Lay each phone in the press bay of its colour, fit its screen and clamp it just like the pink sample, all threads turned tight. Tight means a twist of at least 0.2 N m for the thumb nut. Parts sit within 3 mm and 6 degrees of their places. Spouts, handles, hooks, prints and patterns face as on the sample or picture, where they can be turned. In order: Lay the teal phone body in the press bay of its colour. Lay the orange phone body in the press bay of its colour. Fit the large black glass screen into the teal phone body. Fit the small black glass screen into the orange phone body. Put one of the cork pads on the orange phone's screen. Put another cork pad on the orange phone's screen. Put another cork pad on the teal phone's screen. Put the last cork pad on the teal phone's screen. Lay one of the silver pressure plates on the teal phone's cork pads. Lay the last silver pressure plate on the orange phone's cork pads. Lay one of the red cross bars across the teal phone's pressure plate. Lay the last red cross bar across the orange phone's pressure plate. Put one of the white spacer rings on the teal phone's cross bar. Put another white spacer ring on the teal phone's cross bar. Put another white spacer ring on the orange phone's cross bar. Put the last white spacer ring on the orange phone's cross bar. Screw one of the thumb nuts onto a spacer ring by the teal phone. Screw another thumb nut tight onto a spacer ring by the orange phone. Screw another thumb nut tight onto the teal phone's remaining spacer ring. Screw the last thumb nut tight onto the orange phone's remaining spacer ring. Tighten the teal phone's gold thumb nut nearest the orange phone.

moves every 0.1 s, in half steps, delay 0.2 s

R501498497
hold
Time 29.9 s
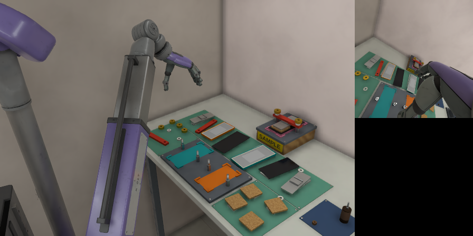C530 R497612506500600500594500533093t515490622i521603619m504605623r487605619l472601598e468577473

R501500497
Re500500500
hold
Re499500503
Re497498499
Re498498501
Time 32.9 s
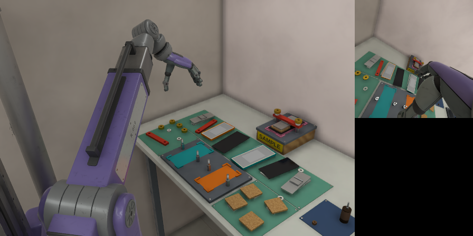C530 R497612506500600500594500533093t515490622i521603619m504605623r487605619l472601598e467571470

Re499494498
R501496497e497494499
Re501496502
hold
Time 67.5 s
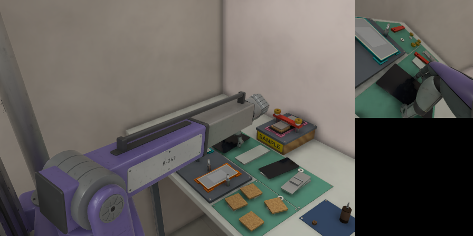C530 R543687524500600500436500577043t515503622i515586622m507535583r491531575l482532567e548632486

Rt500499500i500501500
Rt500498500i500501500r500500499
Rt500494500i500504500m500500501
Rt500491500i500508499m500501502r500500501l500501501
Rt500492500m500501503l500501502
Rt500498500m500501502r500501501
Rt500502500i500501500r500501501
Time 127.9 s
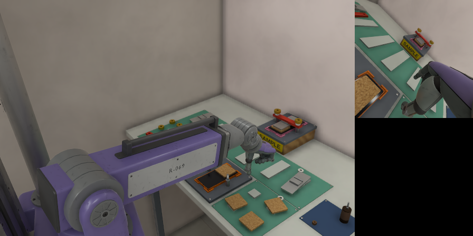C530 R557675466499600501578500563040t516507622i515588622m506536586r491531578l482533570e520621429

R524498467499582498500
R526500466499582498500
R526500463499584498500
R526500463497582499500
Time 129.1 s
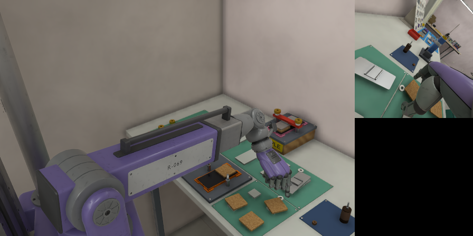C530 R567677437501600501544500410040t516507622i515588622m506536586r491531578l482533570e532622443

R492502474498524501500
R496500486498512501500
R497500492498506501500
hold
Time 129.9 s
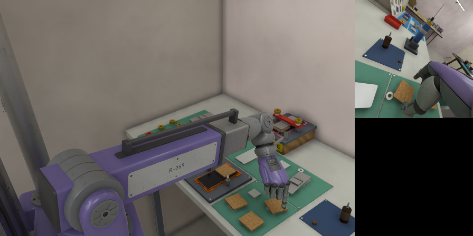C530 R565678431501600500525500403040t516507622i515588622m506536586r491531578l482533570e535623441

R499512498
R499524498501502502500
R501532497
R501532497t500502499i500499500l500500501
R499526498t500505499i500495500
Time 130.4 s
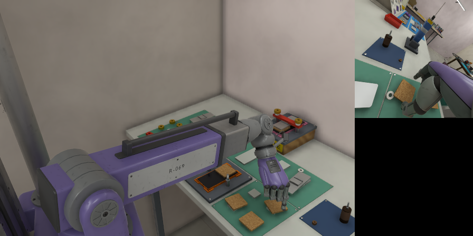C530 R565681431500600500524500403040t516507622i515588622m506536586r491531578l482533570e536627441

R499516498
Ri500494500
Ri500492500
Ri499492500
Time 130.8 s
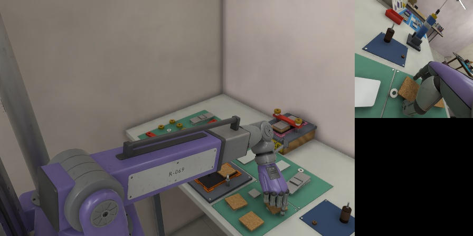C530 R565686431500600500524500403034t516511622i515584623m506536586r491531578l481532570e536630441

Rt500502500i500493500
Ri500496500r500500499l501500500
Rt500505500i501494500m500499496r500499496l501499497
Rm500498496l502499496
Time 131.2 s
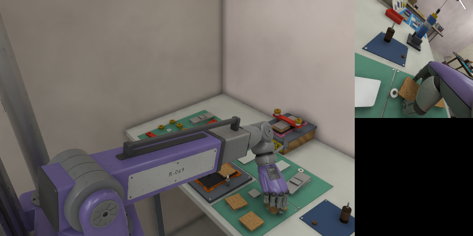C530 R565686431500600500524500403030t516511622i515577623m506536586r491531578l481532570e536630441

R501500497t500506499i501492500m500498496r500499496
Ri500492500m500498496r500499496l501499496
Rm500499496r500499496
Rm500499496r500499496l501500497
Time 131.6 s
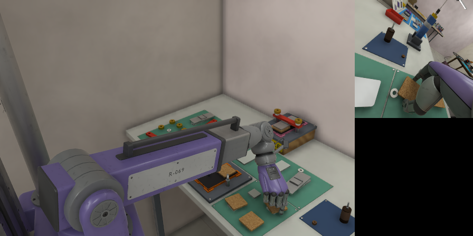C530 R565686431500600500524500403028t515513622i515577623m506534582r492530575l483531566e536630441

R499496498
R499490498m500500497r500500497l501500499
R492478503500498500500
R481466510500496500500
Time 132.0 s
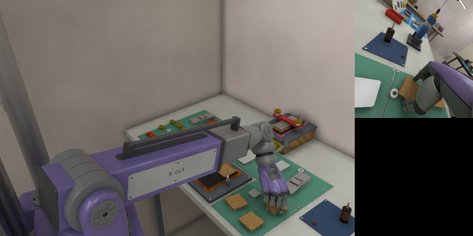C530 R565686431500600500524500403027t516513622i515578623m506533578r492529571l483531562e536630441

R457458526500492500500t499505499r500500497
R431456544500486500500
R409456558500482500500
R401456564500480500500
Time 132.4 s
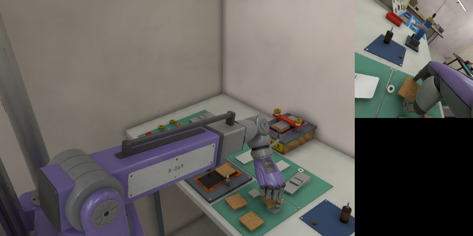C530 R559679435500600500528500404027t515513622i515578623m506533576r492529569l483531561e527623445

R399462565500480500500
R396472567501480502500
R399484565501480502500
R404500561501482502500
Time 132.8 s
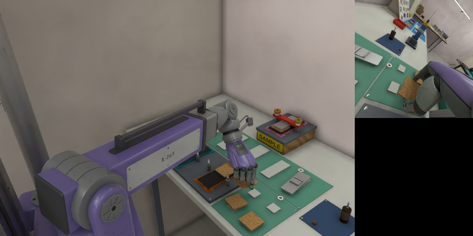C530 R541671447501600499540499408027t515513622i515578623m506533576r492529569l483531561e511618451

R419520551501484502500
R444538535501490502500
R467542519501494502500
R484534508
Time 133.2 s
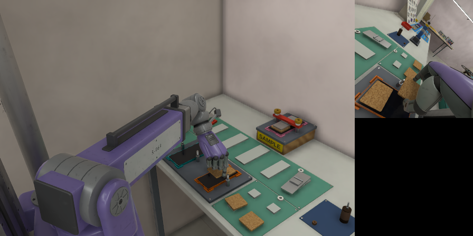C530 R520672460501600499552499415027t515513622i515578623m506533576r492529569l483531561e490620460

R494520502501498502500
R498510501
R498504501
hold
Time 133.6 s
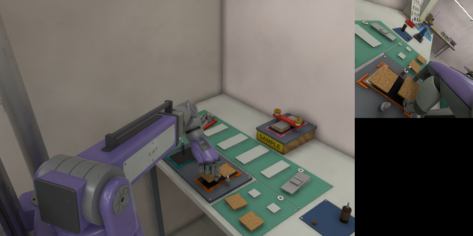C530 R517678462501600500554499416027t515513622i515578623m506533576r492529569l483531561e488623461

R501500497
hold
hold
hold
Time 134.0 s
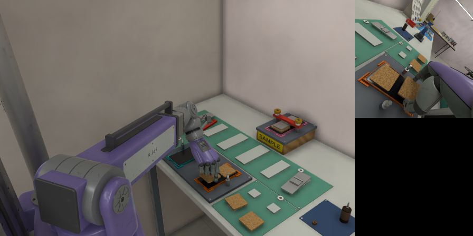C530 R517679463500600500554500416027t515513622i515578623m506533576r492529569l483531561e488624461

hold
hold
hold
R502500499
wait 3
R499508498
R497516499500498500500
R497516499
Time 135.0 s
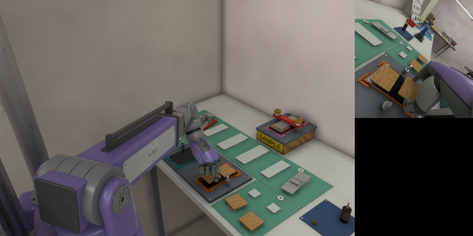C530 R517679463500600500554500416027t515513622i515578623m506533576r492529569l483531561e489625461

R499512498t500503500i501493500
Rt500501500i500498500r500500499l501500500
R499502498t500500499i500501500r500500501l500500501
Rt500499500r499500500l500500501
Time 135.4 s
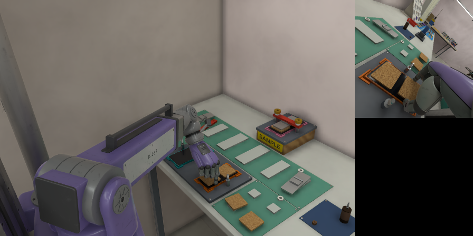C530 R517683463500600500555500416028t515513622i515578623m506533576r492529569l483531561e488627461

Ri500501500r500500499l500500501
Rt500499500i500501500r500500499l501500500
Rt500497500i500503500
Rt500496500
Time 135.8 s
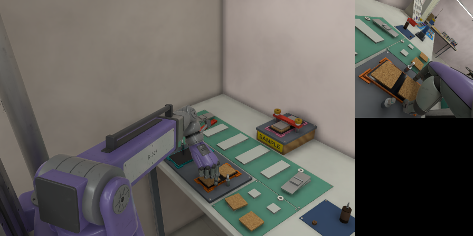C530 R516683463500600500555500416030t515512622i515580623m506533576r492529569l483530561e488627461

Rt500497500
Ri500501500m500501503r500500502l500500502
Ri500502500m500502504r499501503l499501505
Ri500503500m500503505r499502506l499501505
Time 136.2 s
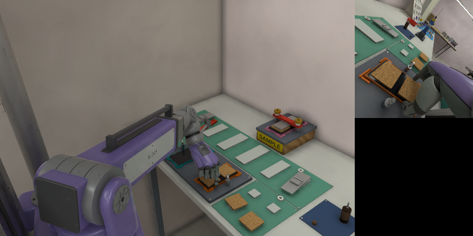C530 R516683463500600500555500416035t515508622i515583623m506533576r492529569l483530561e488627461

R501498497t500501500m500501503l500501505
Rm500501503r500501503l500500504
Ri500501500m500501503r500500502l500501504
Rm500501503r500500502
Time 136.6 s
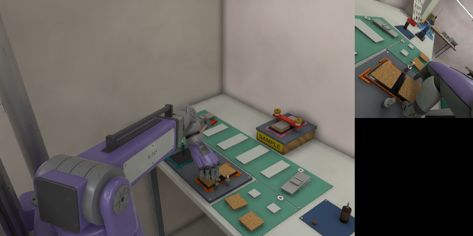C530 R516683463500600500555500416037t515508622i515585623m506535581r491531576l482531567e488627461

hold
Rm500500502
R502490499
R501474497m500500502
R499454498
R499436498
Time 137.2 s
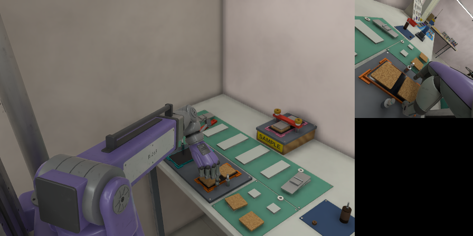C530 R517682463500600500555500416037t515509622i515586623m507536585r491531578l482532570e488627461

R502432499m500500501
R501440497
R501454497
R501468497
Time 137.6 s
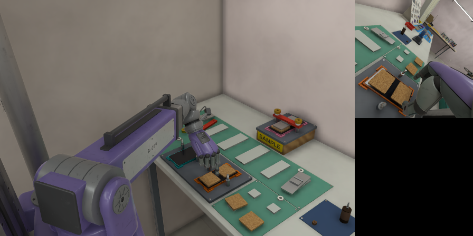C530 R517669463500600500555500416037t515509622i515586623m507536586r491531578l482532570e488617461

R502482499
hold
hold
hold
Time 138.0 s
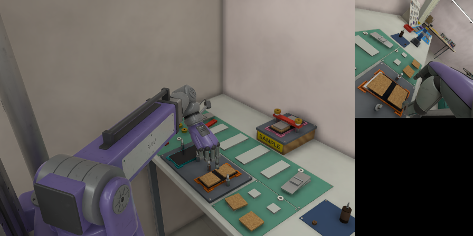C530 R517664463500600500555500416037t515509622i515586623m507536587r491531578l482532570e488612461

B499502500
B496506500
B491513500
B486520500
B481527500
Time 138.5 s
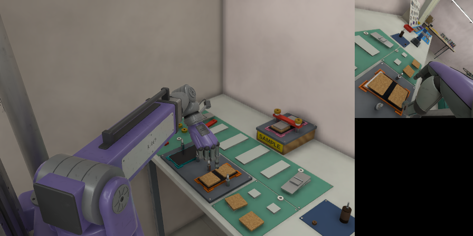C530 R516664463500600500555500416037t515509622i515586623m507536587r491531578l482532570e487611462

B477532500
B474537500
B471542500
B470544500
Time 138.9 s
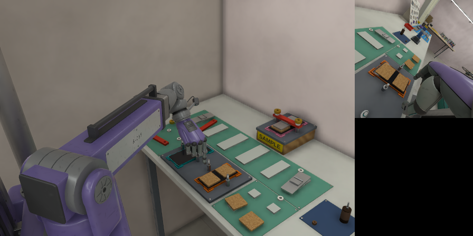C530 R503664473500600500555500416037t515509622i515586623m507536587r491531578l482532570e471612473

B468547500
B467547501
B467547501
B468546500
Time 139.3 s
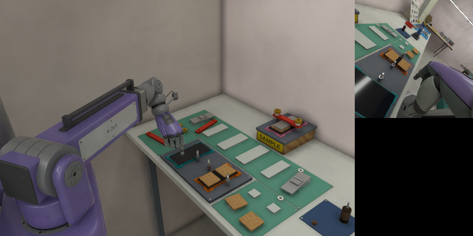C530 R486664485500600500555500416037t515509622i515586623m507536587r491531578l482532570e457612483

B469545500
B471541500
B474537500
B478531500
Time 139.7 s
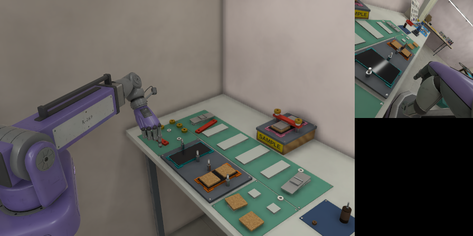C530 R465664499500600500555499416037t515509622i515586623m507536587r491531578l482532570e437611498

B482525500
B488518500
B492512500
R502500499 B496506500
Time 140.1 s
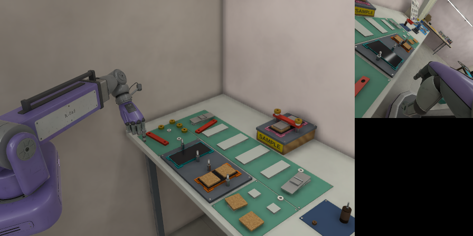C530 R451664509501600500555499416037t515509622i515586623m507536587r491531578l482532570e423611507

hold
hold
hold
hold
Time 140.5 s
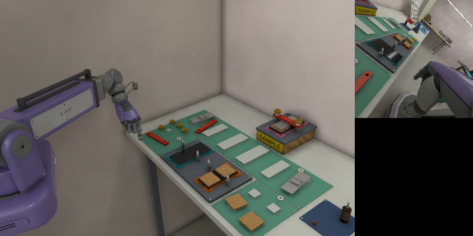C530 R448664512500600500555500416037t515509622i515586623m507536587r491531578l482532570e419611510

R509486492t500499500i500501500
R522476478t500498500i500502500
R546482457500502500500
R567496439500504500500
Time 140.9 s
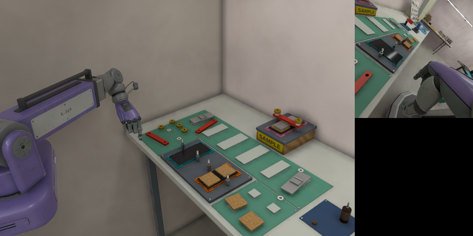C530 R449663511500600500555500416038t515509622i515586623m507536587r491531578l482532570e420611509

R585506425500506500500
R593510416500506500500
R597512414
R597512414499504498500
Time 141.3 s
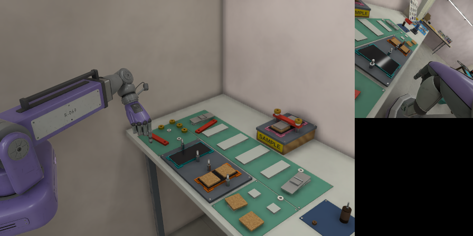C530 R461661500500600500553500415040t515507622i515588622m507536587r491531578l482532570e431609500

R597514414499506498500
R595516415499506498500
R597518414501506497500
R597518414
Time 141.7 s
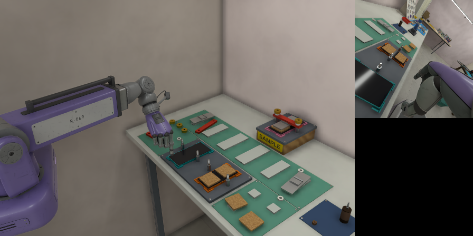C530 R481664483499600500550501413040t515507622i515588622m507536587r491531578l482532570e447612487

R597520414499504498500
R597522414499506498500
R597524414499506498500
R595524415499504498500
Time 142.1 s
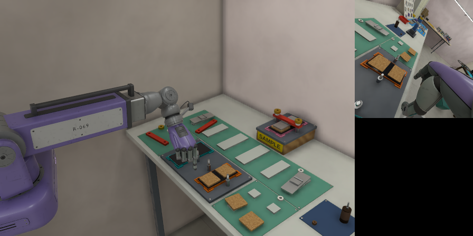C530 R501668466499600500547501412040t515507622i515588622m507536587r491531578l482532570e465615475

R592526418499504498500
R588526420499506498500
R576522433
R557516448
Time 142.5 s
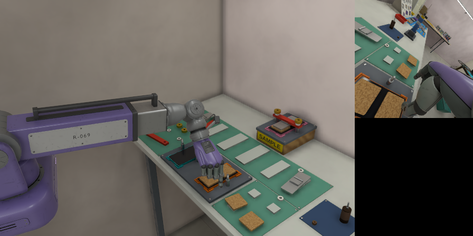C530 R521673449499600500544501410040t515507622i515588622m507536587r491531578l482532570e483619462

R536510467499502498500
R522506478
R512504489
R506502494
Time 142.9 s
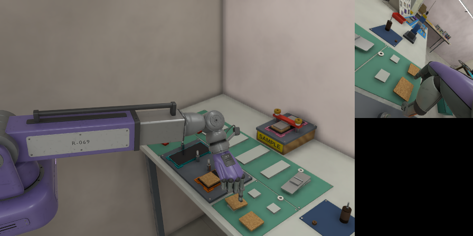C530 R533677438499600500542501409040t515507622i515588622m507536587r491531578l482532570e495623454

hold
hold
R499498498
hold
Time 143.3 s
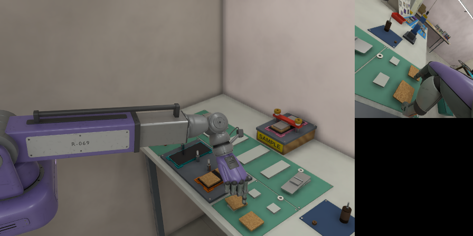C530 R535678437499600500541500409040t515507622i515588622m507536587r491531578l482532570e497624453

hold
R497512499501500497500
R497526499
R498532501
R498530501t500502500i500499500
R497526499t500505500i500495501
